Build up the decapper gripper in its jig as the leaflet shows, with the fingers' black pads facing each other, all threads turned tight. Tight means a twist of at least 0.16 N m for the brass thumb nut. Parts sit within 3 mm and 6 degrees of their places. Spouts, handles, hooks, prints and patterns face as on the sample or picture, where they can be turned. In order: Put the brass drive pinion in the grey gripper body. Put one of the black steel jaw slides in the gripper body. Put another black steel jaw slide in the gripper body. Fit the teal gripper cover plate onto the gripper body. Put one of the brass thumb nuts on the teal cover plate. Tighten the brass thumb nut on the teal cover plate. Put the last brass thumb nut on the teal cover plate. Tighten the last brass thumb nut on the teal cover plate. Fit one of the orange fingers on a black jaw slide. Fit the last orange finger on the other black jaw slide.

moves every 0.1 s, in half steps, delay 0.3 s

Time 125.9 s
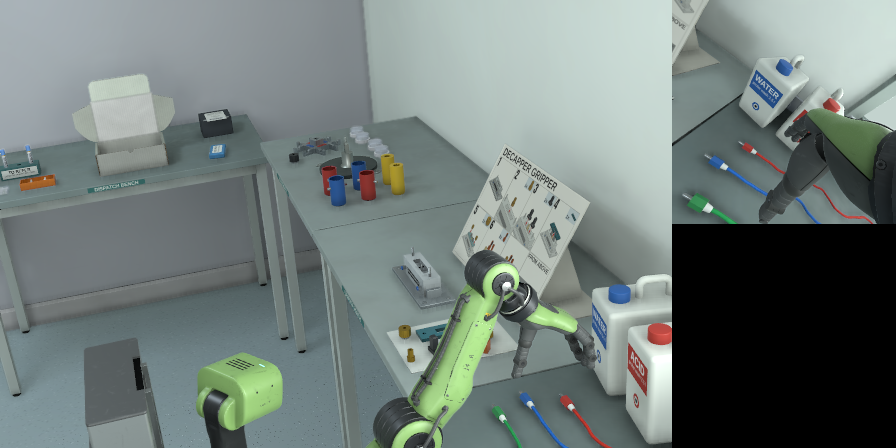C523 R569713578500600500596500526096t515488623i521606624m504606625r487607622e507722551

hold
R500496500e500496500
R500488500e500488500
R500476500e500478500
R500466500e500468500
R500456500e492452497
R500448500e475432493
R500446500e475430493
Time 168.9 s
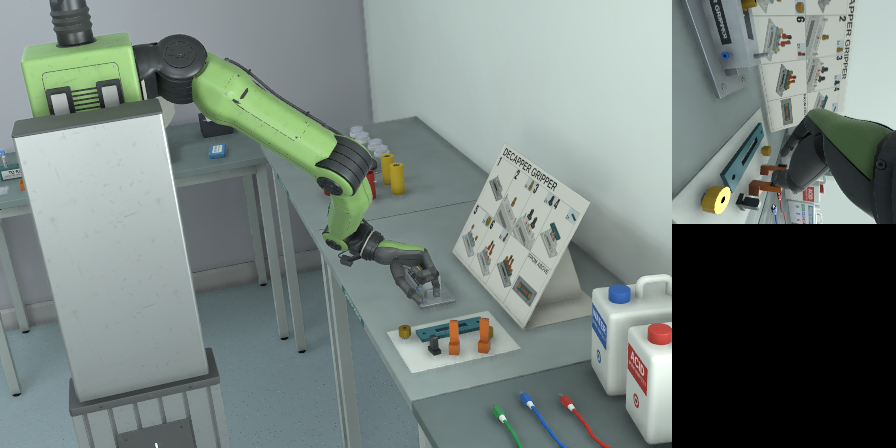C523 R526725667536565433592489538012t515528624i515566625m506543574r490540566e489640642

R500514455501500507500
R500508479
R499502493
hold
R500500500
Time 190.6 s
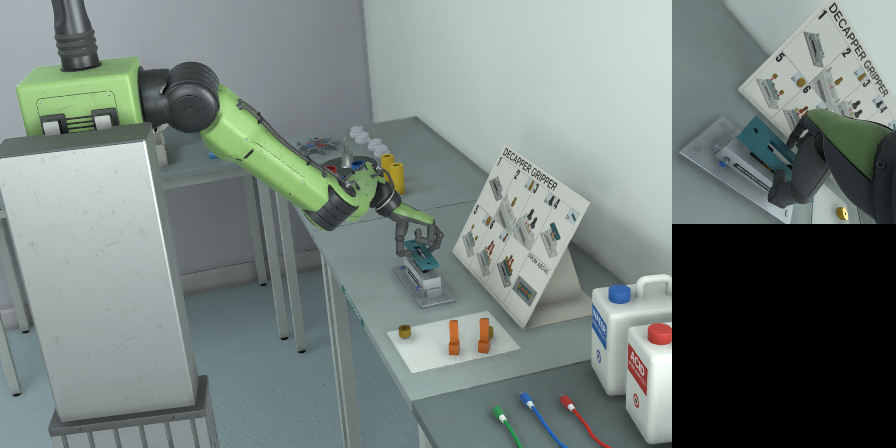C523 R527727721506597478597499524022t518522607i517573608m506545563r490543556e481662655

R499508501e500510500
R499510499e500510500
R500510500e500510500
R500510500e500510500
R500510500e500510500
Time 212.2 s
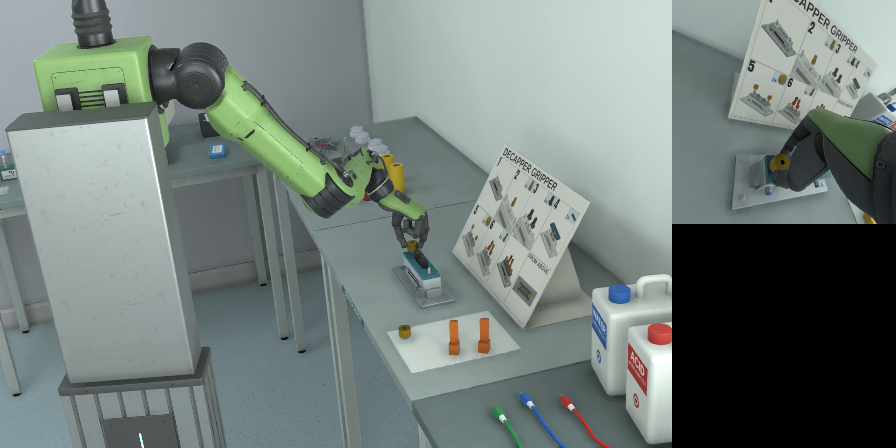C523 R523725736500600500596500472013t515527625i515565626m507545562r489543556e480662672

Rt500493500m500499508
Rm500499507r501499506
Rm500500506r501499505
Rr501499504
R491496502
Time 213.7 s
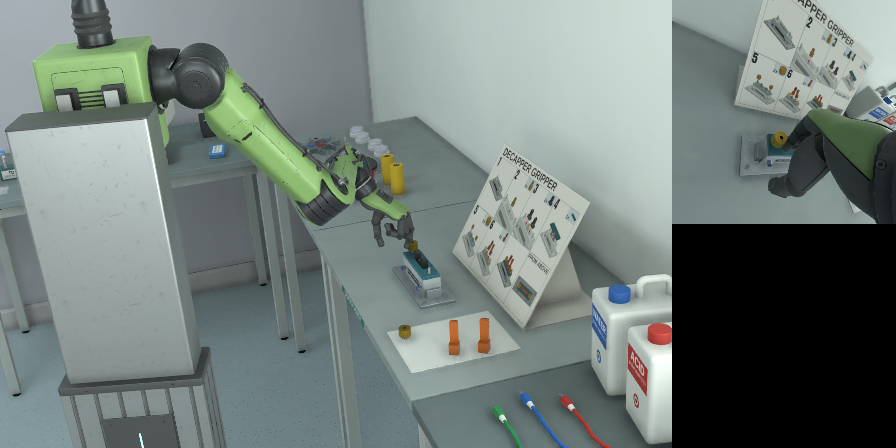C523 R511723737496600501596504472028t515517625i514576625m507544574r490541566e477665670

R543500500500500494500
R536500481497500494500
R525502465495502494500i499505501
R504502459496502496500i499506501
R481502461497502497500i498503500
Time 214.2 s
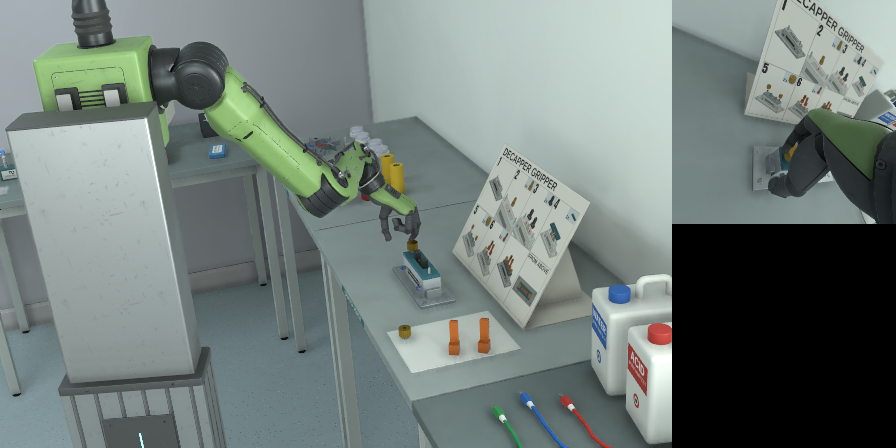C523 R518723742496600503596504473026t515517625i516572625m507544574r490541566e477663676

R464498478499500501500
R455498500500500506500
R462498521503500506500i501498500
R477498534504500507500i501497500
R498500537504498504500i502497500
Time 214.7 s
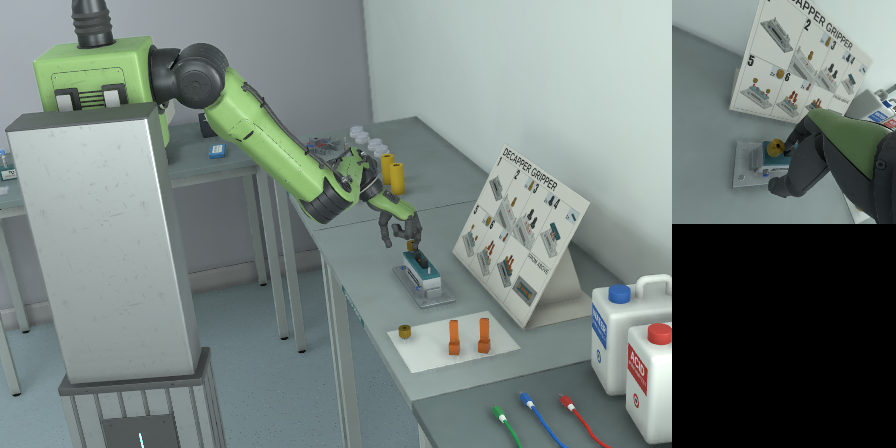C523 R515723735498600500596502472029t515517625i514580625m507544574r490541566e479664669

R521500535i502498500
R534502517501500499500
R541502501499500496500
R536502481497500494500
R524502467496502493500i499504501
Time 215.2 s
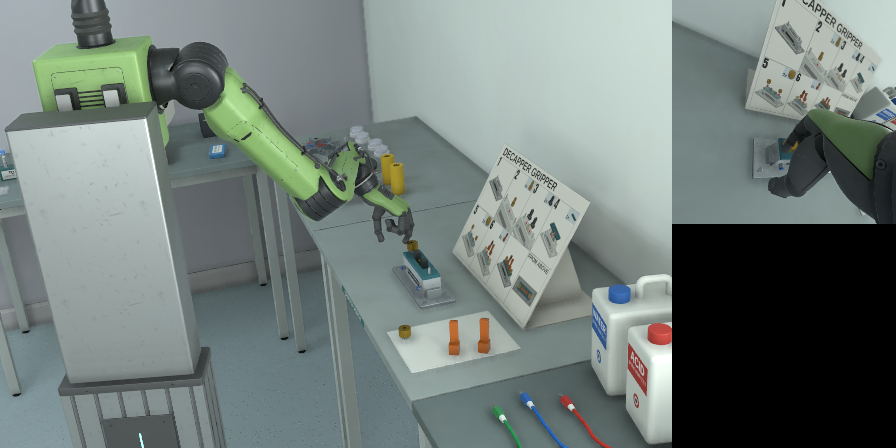C523 R513723743494600503596506473027t515517625i515574625m507544574r490541566e476665675

R505502461i499505501
R479502462496502498500i498503500
R463498480
R457496500501500504500
R464498519503498506500i500497500
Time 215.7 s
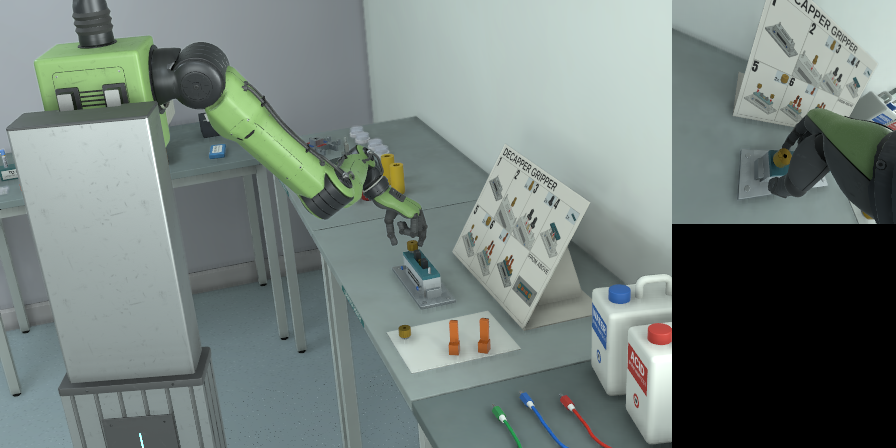C523 R519724737499600500596501472029t515517625i515579626m507544574r490541566e479663672

R477498534504498507500i501495500
R496500538
R518500538504498502500i502497500
R534502520501498499500
R542500502500500494500
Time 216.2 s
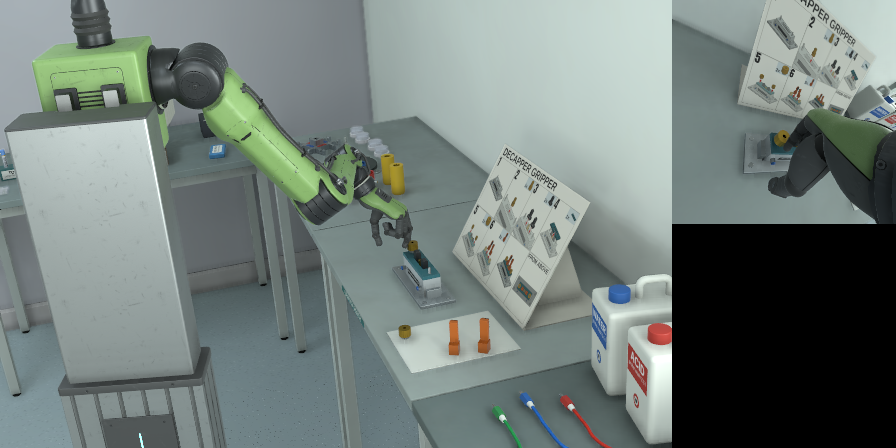C523 R511723739495600502596506472028t515517625i514577625m507544574r490541566e476665671

R536502481497500494500i500503500
R523502466496502493500
R513502467i499505500
Ri498503500
R499498496499500499500i499500500
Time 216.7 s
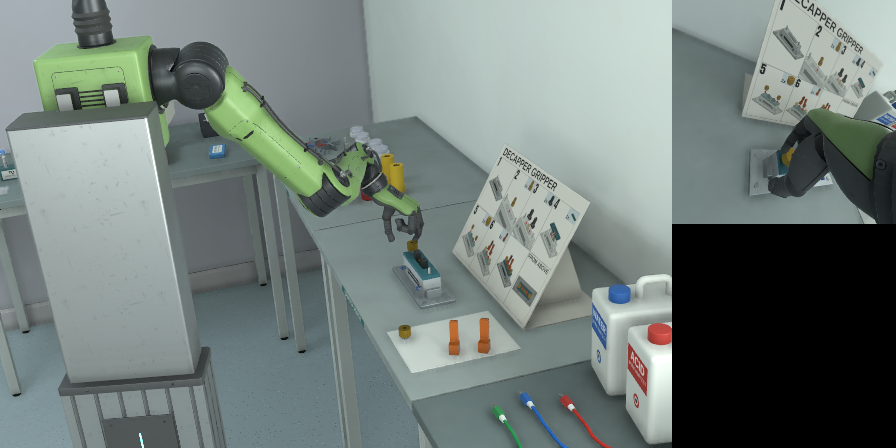C523 R519723741497600502596503473026t515517625i517574625m507544574r490541566e478663675

hold
hold
R500500500500500500500i500499500
R496500496
R484502488
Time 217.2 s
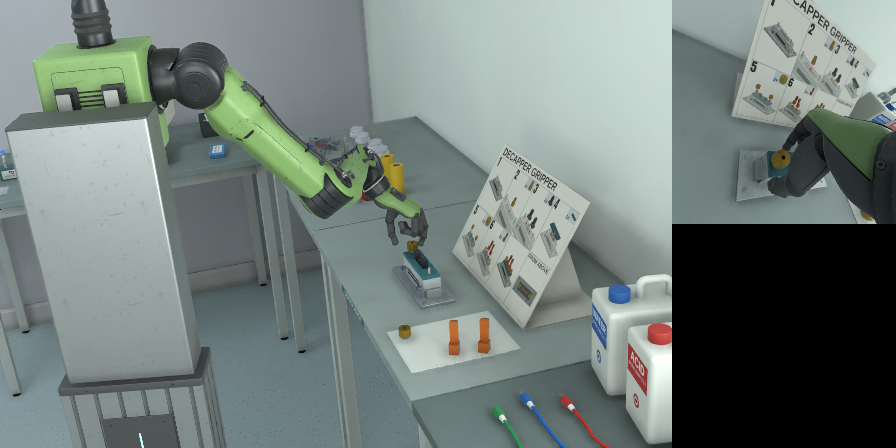C523 R520723737499600500596501472028t515517625i515577625m507544574r490541566e479663672

R473504484499500501500
R464504492500500503500
R461500508501500504500i501496500
R468498524503500506500
R484498536504498504500i502494500
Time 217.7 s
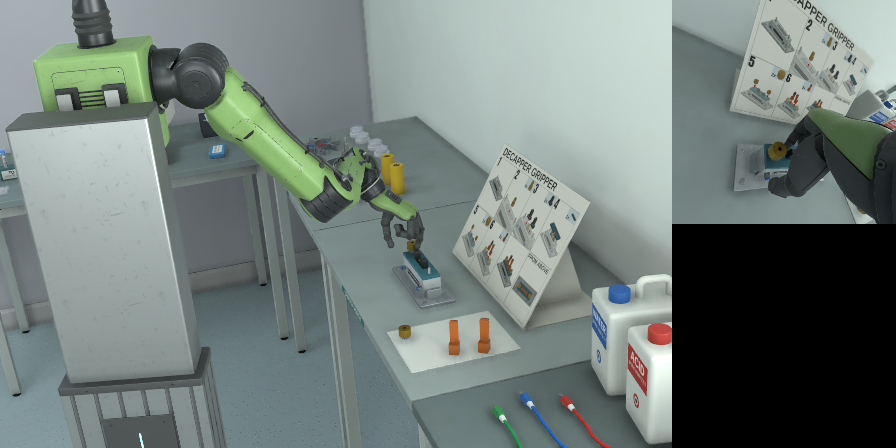C523 R518724735499600500596501472029t515517625i514579625m507544574r490541566e479664670

R503498540i503494500
R524502532503498500500
R537504515
R540502497499500496500i500504500
R531500478497500494500i499506501
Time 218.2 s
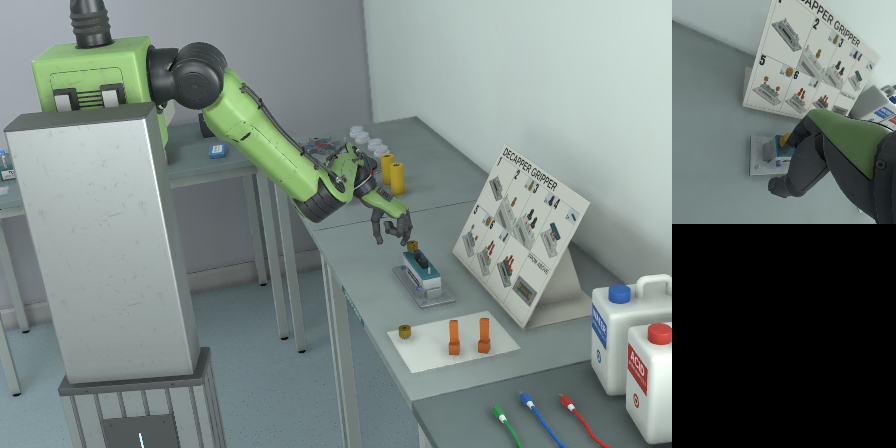C523 R512723741494600503596506473026t515517625i516572625m507544574r490541566e476665673

R519500467496500493500i499507501
R498502462495502497500i498507500
R479502468i498503500
R465498485i498500499
R462498502501500504500i499498500
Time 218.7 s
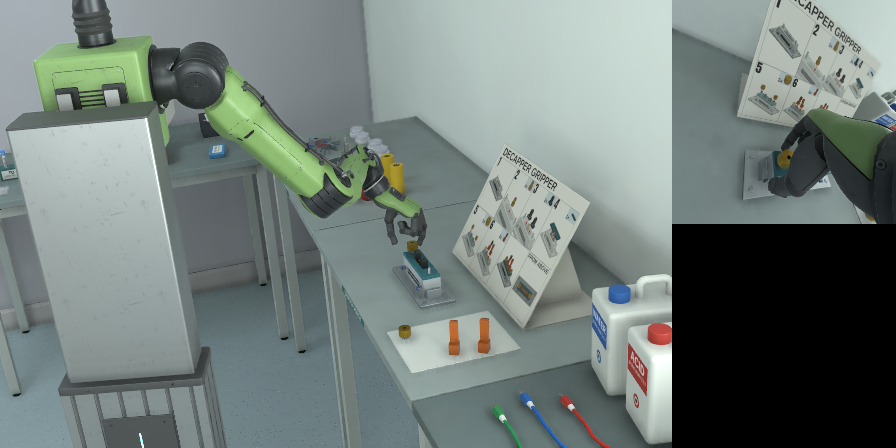C523 R520724738498600501596502473028t515517625i516578626m507544574r490541566e479663673

R466498519503500506500i500497500
R480498531503500506500i501495500
R498498540504498504500i502493500
R518498541
R534502523501498499500
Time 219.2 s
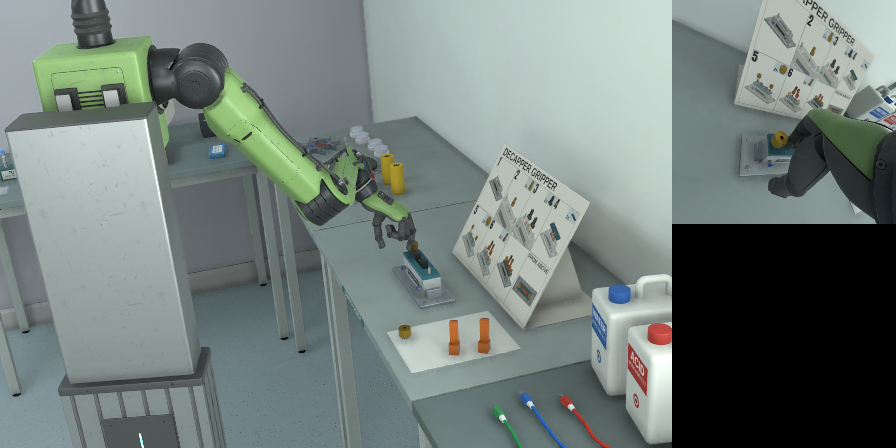C523 R512724736496600501596504471030t515517625i513581625m507544574r490541566e477665670

R542504502499498496500i501503500
R538504482497500494500
R524502467497502494500i500507501
R505502461496502496500i499509501
R487502461495502497500i498506500
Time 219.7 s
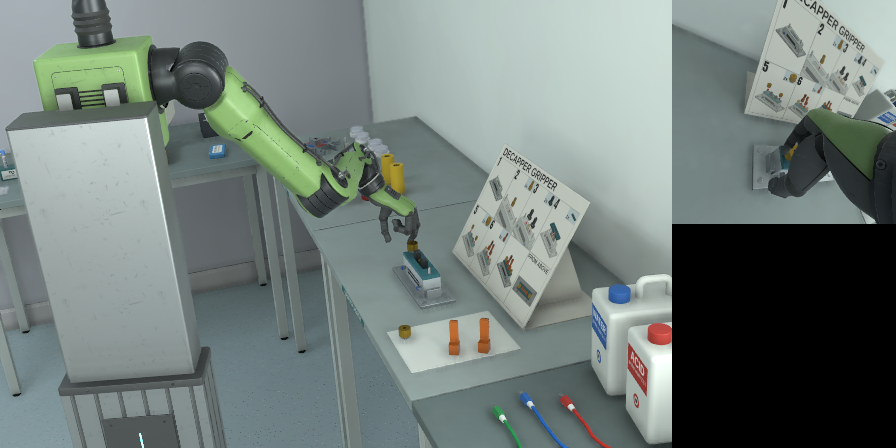C523 R518724742496600502596504473025t515517625i516570625m507544574r490541566e477664676

R469500480499500501500i498501500
R460498498500500503500i499499500
R464498516503500506500i499497500
R476498530503500506500i500495500
R494498538504498504500i501494500
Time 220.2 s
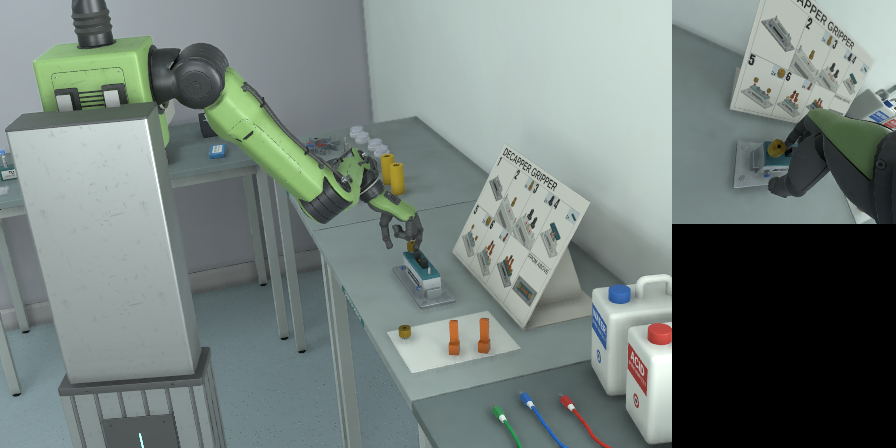C523 R516724735498600500596502472030t515517625i515582626m507544574r490541566e479664670

R512498540i502494500
R531502529
R542504508500500497500i501502500
R539502487500500494500
R528502472497500494500i500507500
